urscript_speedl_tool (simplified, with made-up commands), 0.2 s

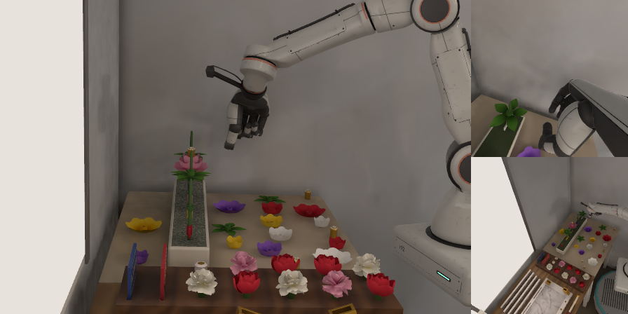R 1 397 1690, -21 98 2, 8 -1 100, 13, tips 24 42 155, 25 91 157, 9 61 105, -14 58 94, -30 56 85. Base. Camera 553, 1 24 97, 100 -5 0

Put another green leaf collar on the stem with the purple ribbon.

speedl(in_tool([-0.220, 0.030, 0.081, -0.11, -0.33, 0.63]), a=5)
rq_move(230)
set_thumb([0.000, 0.000, 0.000])
set_index([0.000, 0.000, 0.000])
set_middle([0.000, 0.000, 0.000])
set_ring([0.000, 0.000, 0.000])
set_little([0.000, 0.000, 0.000])
set_base([0.000, 0.000, 0.00])
